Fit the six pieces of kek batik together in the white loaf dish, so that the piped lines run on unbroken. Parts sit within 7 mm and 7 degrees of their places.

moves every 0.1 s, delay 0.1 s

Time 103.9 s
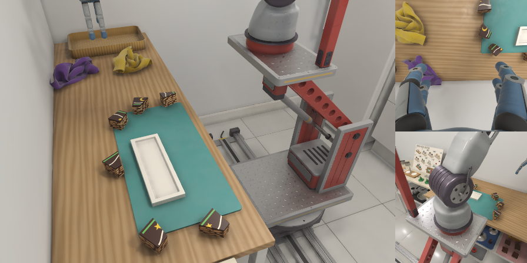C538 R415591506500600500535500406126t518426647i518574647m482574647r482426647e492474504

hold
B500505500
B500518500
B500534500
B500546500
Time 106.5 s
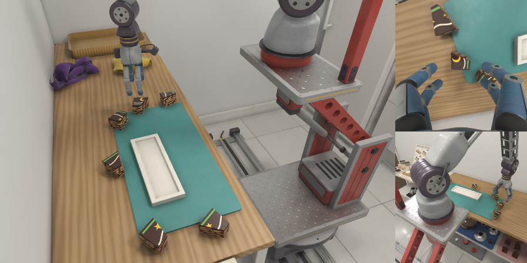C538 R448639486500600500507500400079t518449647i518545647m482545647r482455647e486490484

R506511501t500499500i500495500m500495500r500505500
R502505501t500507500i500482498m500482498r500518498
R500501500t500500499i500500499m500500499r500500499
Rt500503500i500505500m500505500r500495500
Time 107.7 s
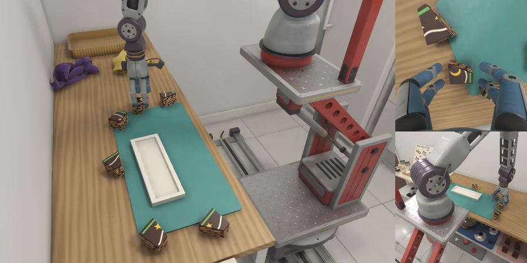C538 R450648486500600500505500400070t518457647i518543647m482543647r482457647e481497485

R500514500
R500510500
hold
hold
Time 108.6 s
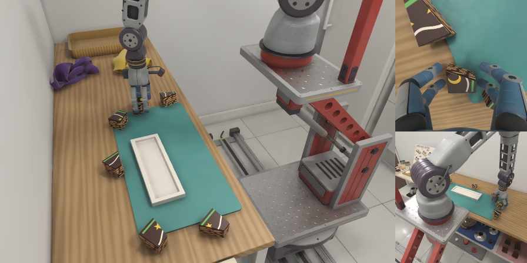C538 R450654486500600500505500400070t518457647i518543647m482539647r482461647e479501485

Rm500494500r500506500
Rm500493500r500506500
Rm500490499r500509499
Rm500487498r500511498
Rm500487498r500513498
hold
Rr500513498
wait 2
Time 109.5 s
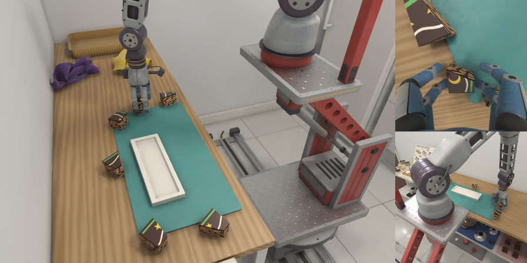C538 R450654486500600500505500400070t518457647i518543647m482532647r482469647e479501485

R500493500
R501485498500499500500
R503477490500495500500
R505473480500489500500
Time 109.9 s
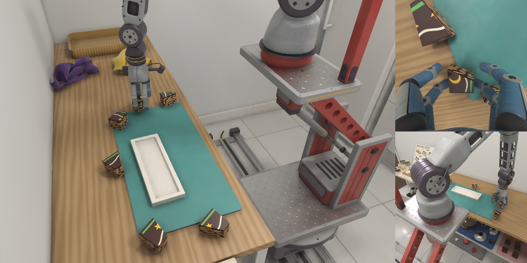C538 R450650486500600500506500400070t518457647i518543647m482531647r482470647e480498485

R509474465500480500500
R513480453500472500500
R516489444500467500500
R517495441500465500500
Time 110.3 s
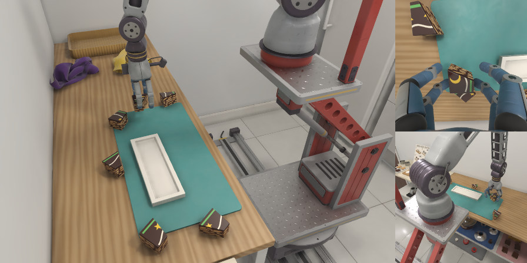C538 R455640470500600500538500407070t518457647i518543647m482531647r482471647e486489474

R517498439500464500500
R518500439500464499500
R517501439499464499500
R517501439499464500500
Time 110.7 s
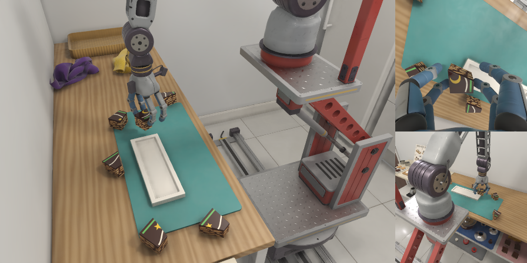C538 R462640444500600501579500439070t518457647i518543647m482530647r482471647e491487455

R517502439499465500500
R517503439500465500500
R517503440500465500500
R518502440499466500500
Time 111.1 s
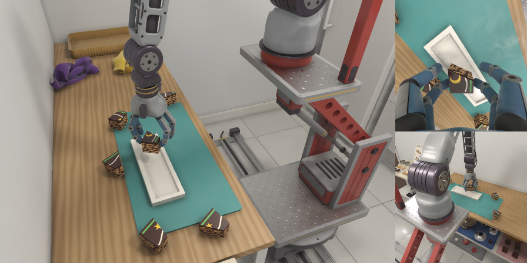C538 R471641415500600501600500494070t518457647i518543647m482530647r482471647e499490432

R516503444499469499500
R514504451499473499500
R510503464499480500500
R507502477499487500500
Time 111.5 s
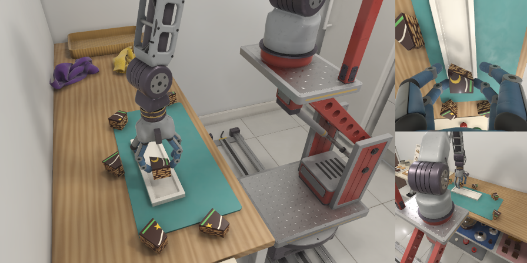C538 R476642395500600500595500531070t518457647i518543647m482530647r482471647e504493422

R503502489499494500500
R500502497
R499501500
hold
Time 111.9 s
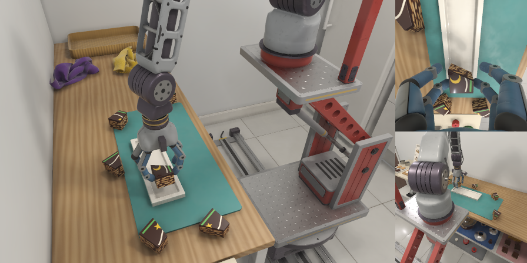C538 R477643391500600500592500538070t518457647i518543647m482530647r482471647e506494418

R500500500
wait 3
R500504500
R500509500
R500513500
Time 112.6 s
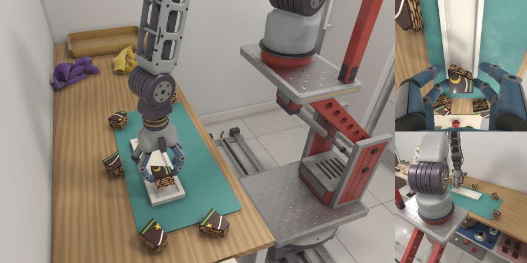C538 R477645391500600500593500538070t518457647i518543647m482530647r482471647e505496418

R501514501
R500512500
R500509500
R500506500
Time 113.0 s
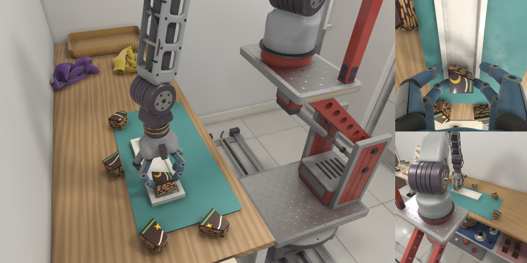C538 R477650391500600500593500538070t518457647i518543647m482530647r482471647e503499416

R500504500
hold
hold
hold
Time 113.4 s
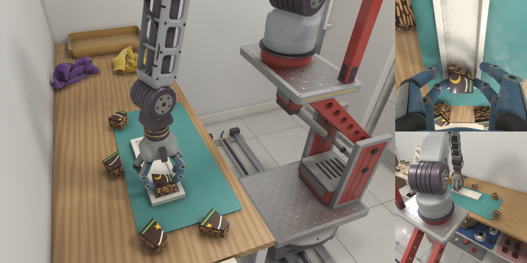C538 R477651391500600500593500538070t518457647i518543647m482530647r482471647e503501415

R500501500501500500500m500501500r500499500
Rm500499500r500501500
Rt500499500m500501500r500499500
Ri500501500
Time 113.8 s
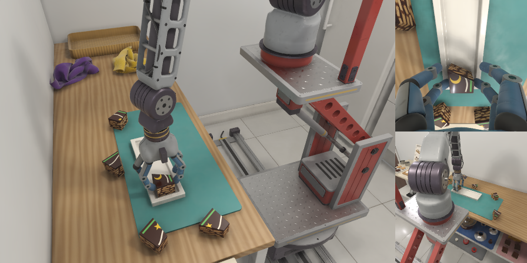C538 R477652391500600501593500538070t518457647i518543647m482532647r482470647e503501415

Rt500498500i500502500r500499500
Rt500498500i500503500m500501500r500499500
Rt500497500i500504500m500503500r500497500
Rt500498500i500502500
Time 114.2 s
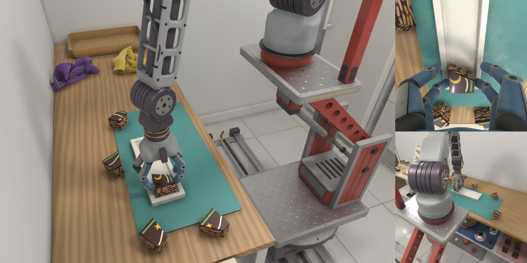C538 R477652391500600501593500538075t518455647i518545647m482534647r482468647e503501415

R500496500t500499500i500499500
R500491500t500502500
R501484500i500498500
R500478500t500503500i500498500m500499500
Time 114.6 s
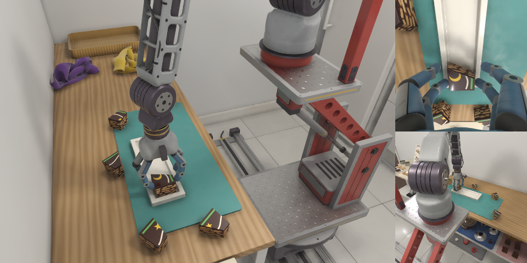C538 R477648391500600500593500538074t518455647i518545647m482536647r482466647e504498416

R496480503500504499500i500498500
R490488506500510499500m500502500r500497500
R481495510501518498500m500506499r500494499
R473498514502526497500m500508499r500491499
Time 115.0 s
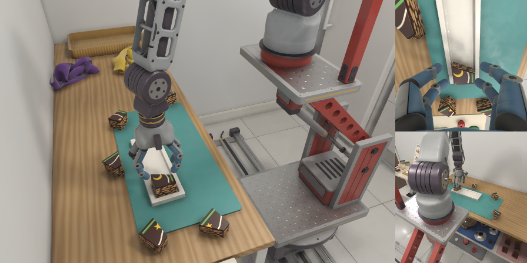C538 R475642393501600500596499529071t518457647i518543647m482536647r482465647e505494419

R466501518502533497500
R463501520503536498500r500496500
R462502521504537498500m500501500
R462502521504537497500
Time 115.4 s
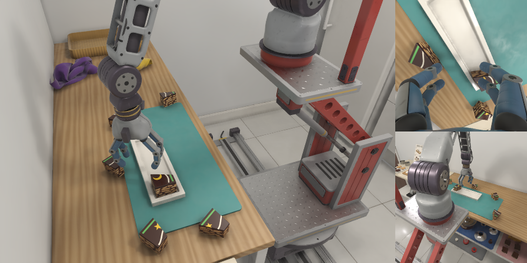C538 R458642402506600503596495474070t518457647i518543647m482543647r482457647e495499428

R464503520504535498500
R467503518504532498500
R475504514503524499500
R482503510503516499500
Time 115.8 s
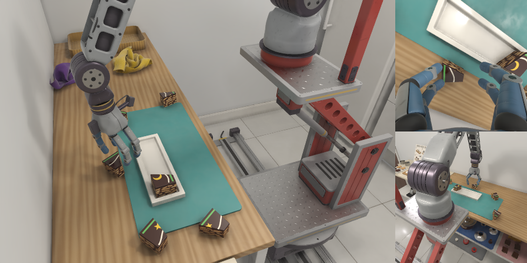C538 R446643409511599504577494436070t518457647i518543647m482543647r482457647e488504433

R491502505502509500500
R496502501
R500502500
hold
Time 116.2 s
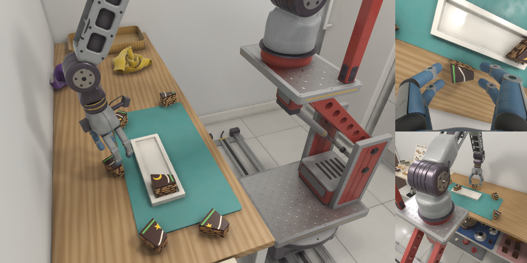C538 R442644411512599504569495428070t518457647i518543647m482543647r482457647e486507435

hold
hold
R501507500
R502514499500499500500
R503519499
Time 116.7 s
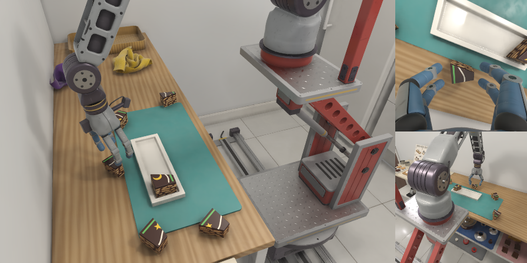C538 R443646411512599504569495428070t518457647i518543647m482543647r482457647e485508434

R503518500
R503515501
R501510501
R501505500
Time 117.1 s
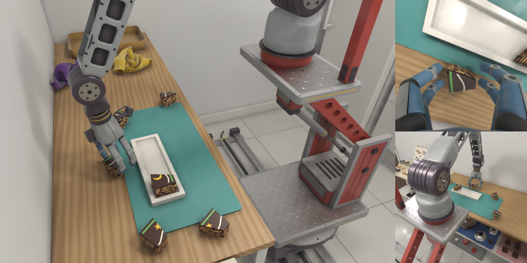C538 R444653411512599505570495428070t518457647i518543647m482543647r482457647e483513433

hold
hold
hold
Rm500491500r500509500
Rm500489500r500511500
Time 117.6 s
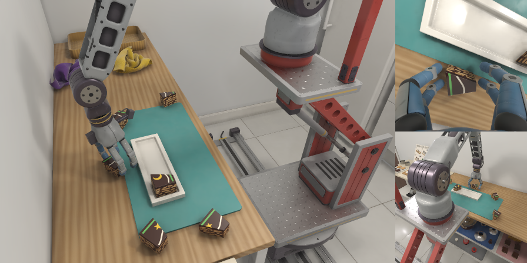C538 R444654411512599505570495428070t518457647i518543647m482543647r482457647e483514433

Rm500490500r500511500
Rr500506500
Rm500493500r500506500
Rm500490499r500508499
Rm500488499r500511499
Rm500487498r500512498
Rr500513498
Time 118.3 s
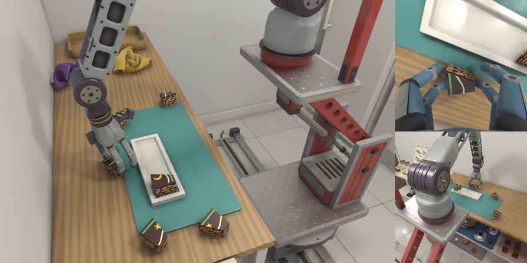C538 R444654411512599504570495428070t518457647i518543647m482533647r482467647e483514433

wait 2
R500492500
R500483500500501500500
R503474499500505500500
R506469497501512501500
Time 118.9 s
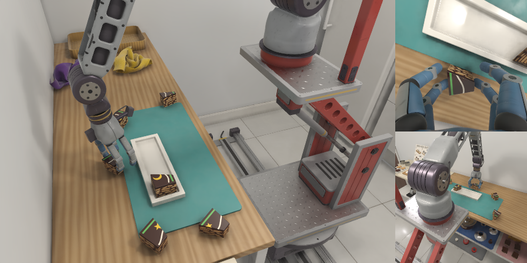C538 R444651411512599504569495428070t518457647i518543647m482531647r482469647e484511433

R511471494502521502500
R516478492503528503500
R519487491503532503500
R520493490502534503500
